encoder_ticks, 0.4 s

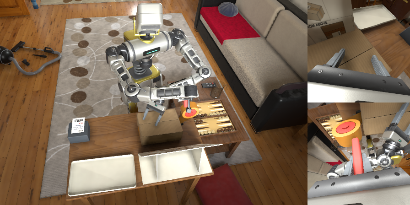R joints 84 7 -69 64 110 -103 79, 430 43 308, -45 31 -84, -31 -93 -17, 22. L joints 65 14 -102 108 22 -48 56, 364 -143 120, 37 -65 -66, -87 -49 0, 80. Torso joints 444. Base. Camera 1025 -552 1215, -54 35 -76, 50 86 4
3002,2124,1259,2779,3296,875,2945,22,2783,2207,892,3277,2298,1506,2687,80,444,0,0,2048

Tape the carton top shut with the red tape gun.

3049,2131,1254,2772,3340,844,2966,11,2781,2202,885,3266,2307,1503,2685,80,444,0,0,2048
